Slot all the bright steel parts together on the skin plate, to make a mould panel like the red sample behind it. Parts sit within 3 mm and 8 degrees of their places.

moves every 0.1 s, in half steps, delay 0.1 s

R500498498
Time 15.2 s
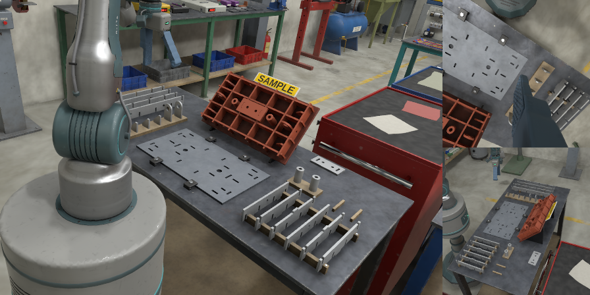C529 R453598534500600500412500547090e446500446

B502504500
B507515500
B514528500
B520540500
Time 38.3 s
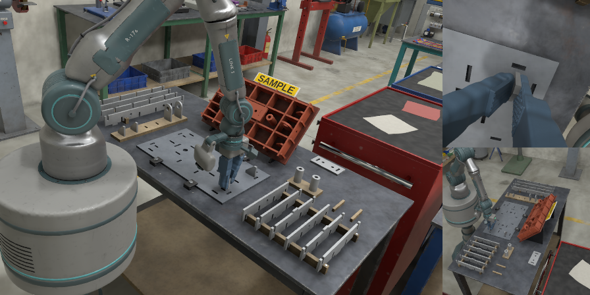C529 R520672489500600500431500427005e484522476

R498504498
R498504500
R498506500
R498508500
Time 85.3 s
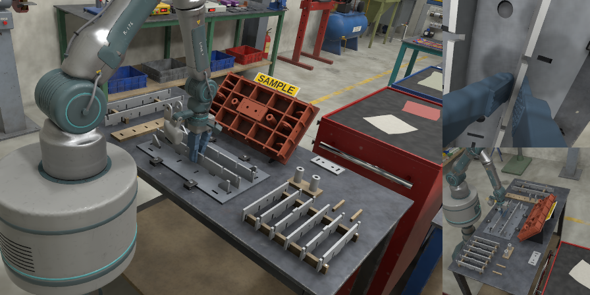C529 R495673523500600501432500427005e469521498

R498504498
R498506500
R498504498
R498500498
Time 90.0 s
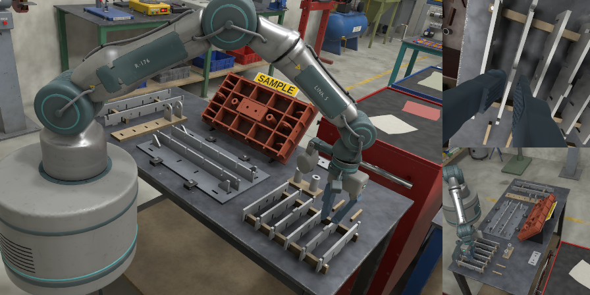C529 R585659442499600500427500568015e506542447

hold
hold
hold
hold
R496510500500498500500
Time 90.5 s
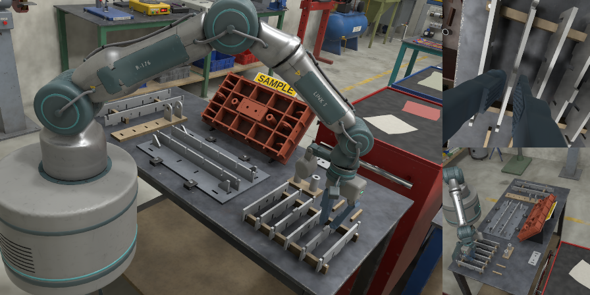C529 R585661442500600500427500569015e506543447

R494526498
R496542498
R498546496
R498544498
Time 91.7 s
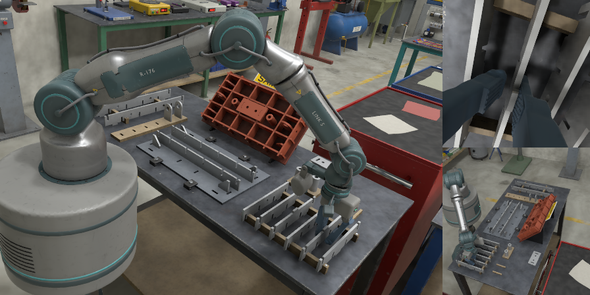C529 R585674441501600500427500568006e511550446

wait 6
R494496500
hold
hold
R494478500
R494458500
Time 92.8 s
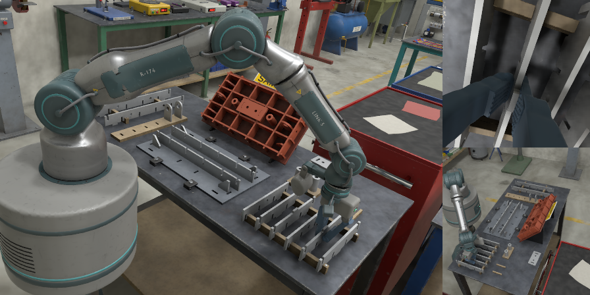C529 R585674441501600500427501568005e510549446

R494426502
R490408506
R475400525
R456414546
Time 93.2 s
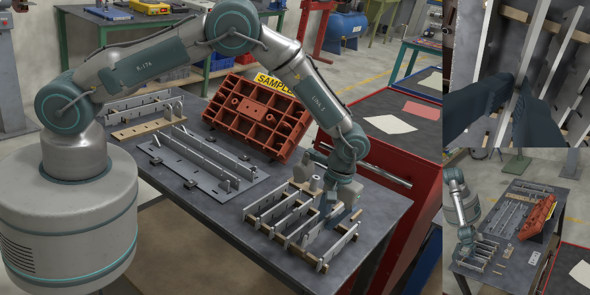C529 R584659442501600500427501568005e503538448

R435444565
R423472576
R420490582
R420492582
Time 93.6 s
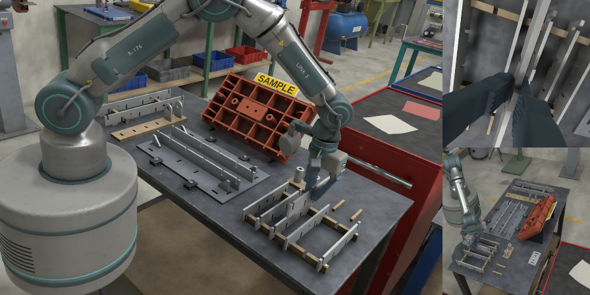C529 R570650457501600500427501568005e493526456

R418494582
R418494582
R420494582
R420494582
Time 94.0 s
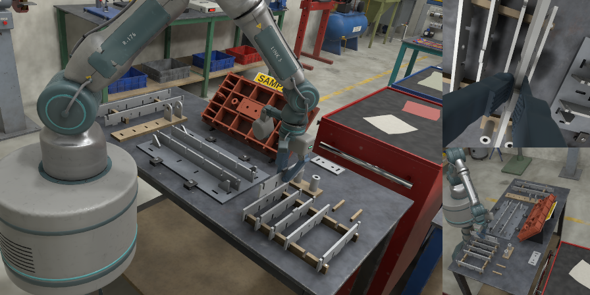C529 R553650474501600500427501568005e484519464

R418494582
R418494582
R420496582
R420496582
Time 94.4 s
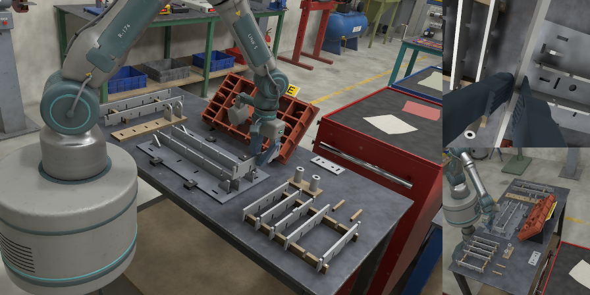C529 R537650492501600499427501568005e475514473

R420494582502500502500
R418494582
R418494582
R420496584
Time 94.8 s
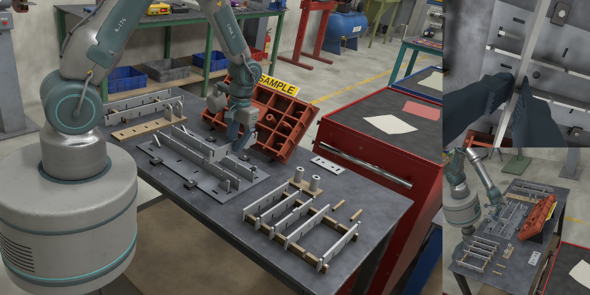C529 R520650509500600500427501568005e466511480

R420496584
R420496582
R422502580
R425512575
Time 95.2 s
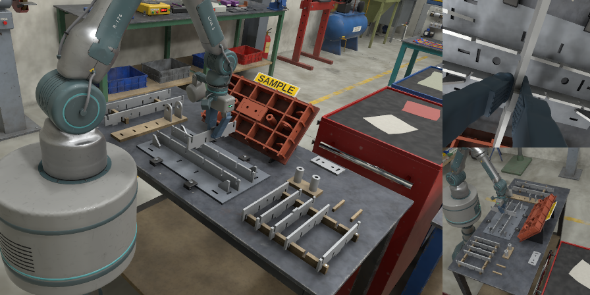C529 R503650527501600500427501568005e459511489

R443534557
R464552536
R485550515
R496534504
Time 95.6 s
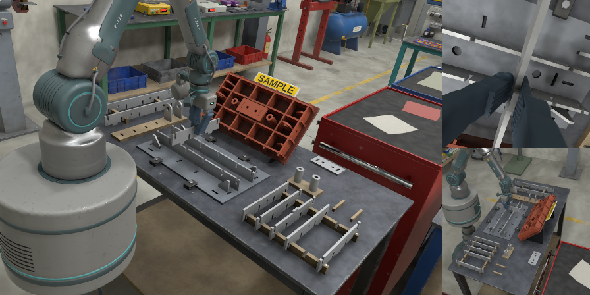C529 R493658538500600500427500568005e459516498

R498514498
hold
hold
R500496500
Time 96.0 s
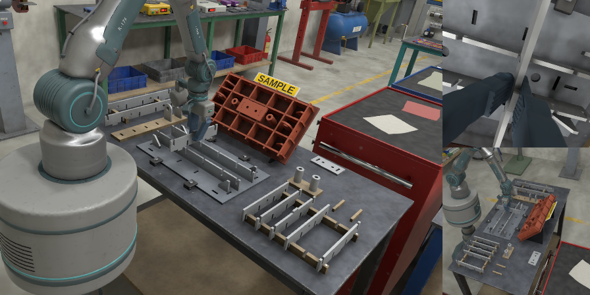C529 R493662538500600500427500568005e460517499

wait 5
R498496498
hold
hold
R500498498
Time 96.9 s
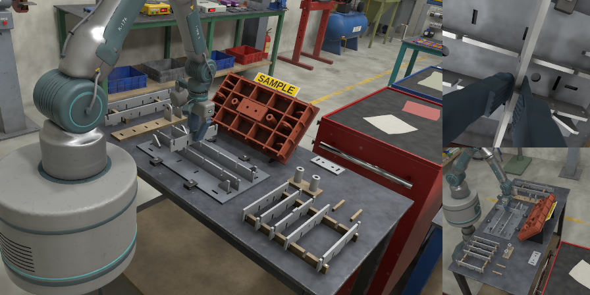C529 R493662538500600500427500568005e460517499

R500502498
R500504498
R498504498
R498504498
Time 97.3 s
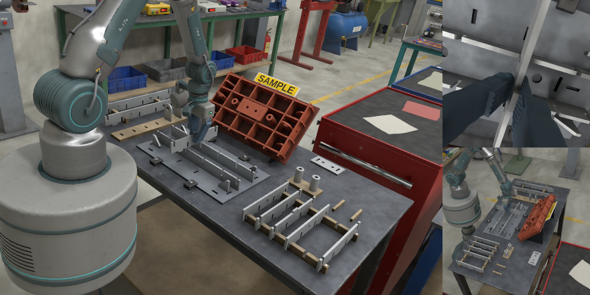C529 R493664538500600500427500568005e461518500

R498504498
R498506498
R498510500
R498512498
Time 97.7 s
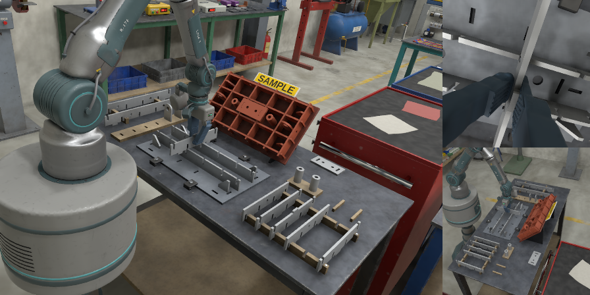C529 R493666538500600500427500568005e463519502

R498512498
R498512498
R498512498
R498512498
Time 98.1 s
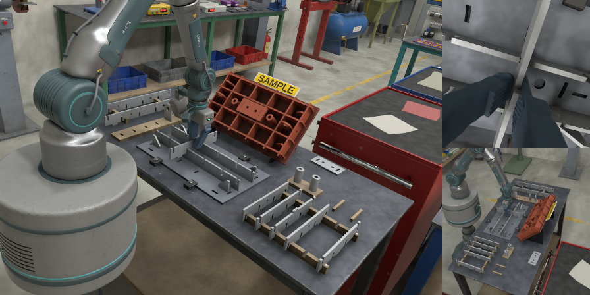C529 R493670538500600500427500568005e464522504

R498512498
R498512498
R498512498
R498512498
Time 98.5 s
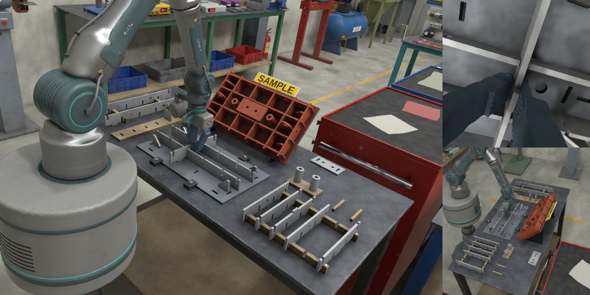C529 R493673538500600500427500568005e466524506

R498510498
R498504498
hold
hold
R498504498500500500510
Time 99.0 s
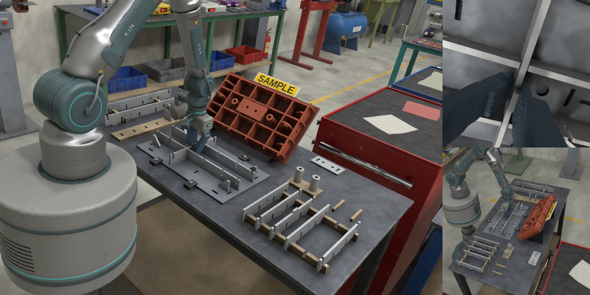C529 R493675538500600500427500568005e466525506

R498504498500500500509
hold
hold
hold
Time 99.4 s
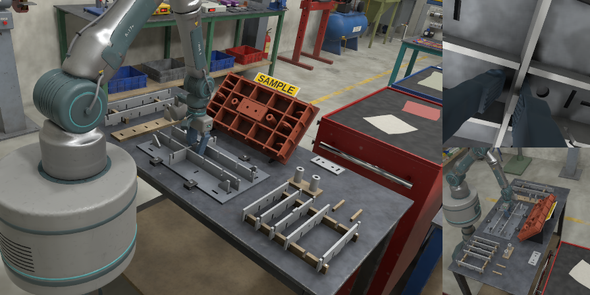C529 R493676538500600500427500568015e467525507

hold
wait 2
R496490500
R494480502
R494460502
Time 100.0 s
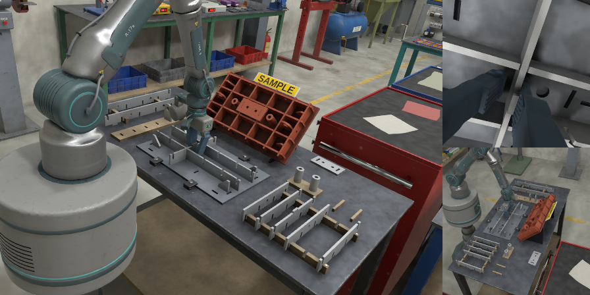C529 R493675538500600500427500568015e466524506

R496440502
R498416500
R502400496
R513396483
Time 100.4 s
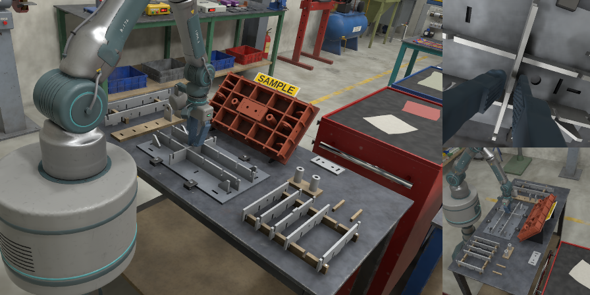C529 R492661538500600500427500568015e458515497

R531406469
R552434448
R567462431
R574484421
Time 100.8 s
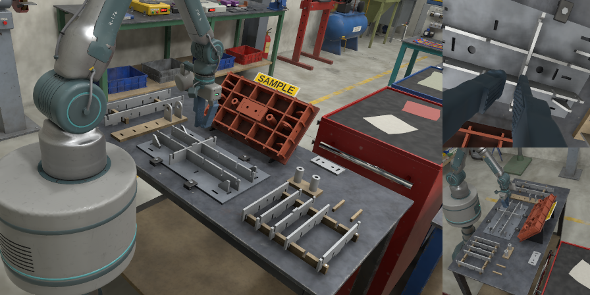C529 R500644530500600501427500568015e456508485

R576496418
R576500416
R576500418
R576500418
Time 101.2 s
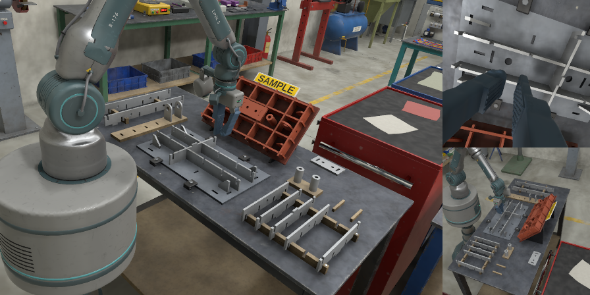C529 R516643514499600501427499568015e463509478

R576500418
R576500416
R576500416
R576500418
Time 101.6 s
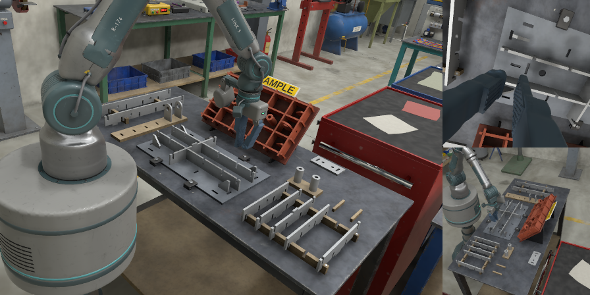C529 R533643497499600501427499568015e471512471

R576500418
R576500418
R576500418
R576500418
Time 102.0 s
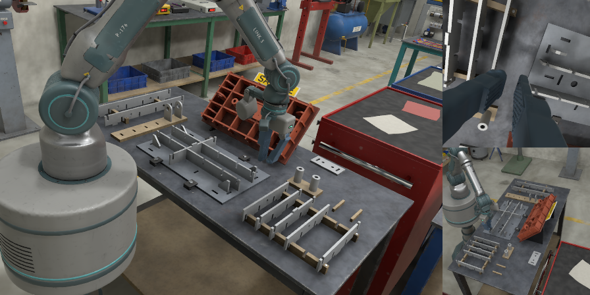C529 R549643480499600501427499568015e481517464

R574498419
R574498419
R574498419
R574500421
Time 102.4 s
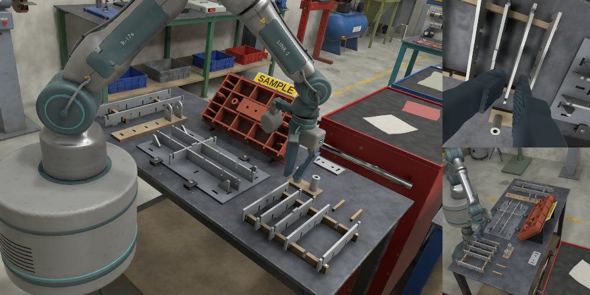C529 R565643463499600501427499568015e490524456

R574500421498500498500
R572500421
R572502421
R567518427
